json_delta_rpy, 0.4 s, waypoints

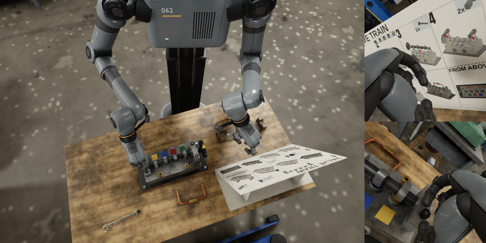R 472 -197 930, 1 1 -100, 96 30 1, 12, tips 17 27 107, 26 66 109, 6 44 75, -13 40 66. L 440 221 995, 3 1 -100, -66 -76 -2, 11, tips 17 -27 108, 26 -65 109, 6 -44 75, -13 -40 67. Base. Camera 720 -25 1819, -43 0 -90, 1 100 0

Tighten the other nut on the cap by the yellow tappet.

{"right": {"position": {"x": 0.4, "y": 2.1, "z": -0.2}, "rotation": {"roll": -0.3, "pitch": -0.1, "yaw": 30.5}, "thumb": {"thumb_x": 0.1, "thumb_y": -0.2, "thumb_z": 0.0}, "index": {"index_x": -0.1, "index_y": 0.5, "index_z": 0.1}, "middle": {"middle_x": 0.0, "middle_y": 0.0, "middle_z": -0.7}, "ring": {"ring_x": -0.2, "ring_y": 0.8, "ring_z": -0.6}}, "left": {"position": {"x": 0.2, "y": -0.4, "z": 0.0}, "grip": 0.12, "thumb": {"thumb_x": 0.2, "thumb_y": 0.6, "thumb_z": 0.1}, "index": {"index_x": 0.4, "index_y": 0.0, "index_z": 0.0}, "middle": {"middle_x": 0.0, "middle_y": 0.2, "middle_z": -0.7}, "ring": {"ring_x": 0.0, "ring_y": 0.0, "ring_z": 0.1}}}
